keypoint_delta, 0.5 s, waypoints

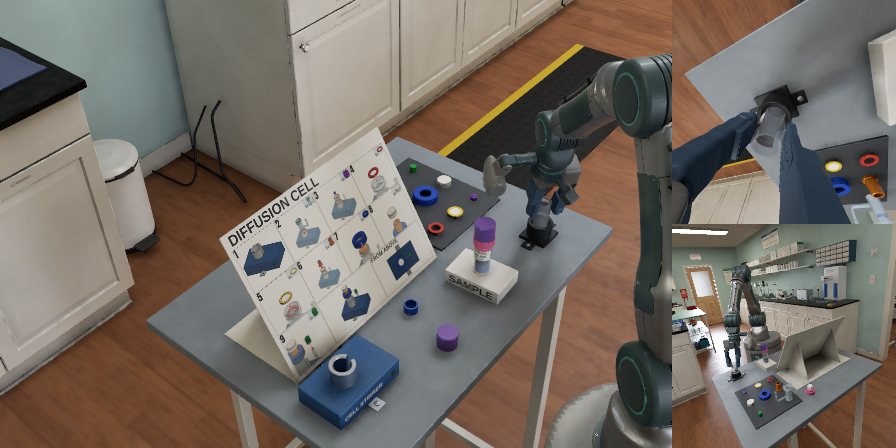R 349 1068 1299, -4 96 28, -99 0 -15, 33. Base. Camera 1146, -3 64 77, 100 5 0

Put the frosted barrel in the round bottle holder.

R500501500517500503483500498 B500500500
